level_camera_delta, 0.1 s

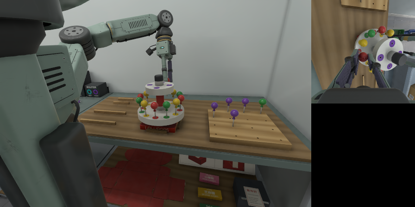R 38 153 667, 0 94 -35, -30 -33 -89, 24. Base. Camera 335, -2 38 93, 100 6 0

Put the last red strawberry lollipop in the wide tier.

R492513497499499500496 B500500500
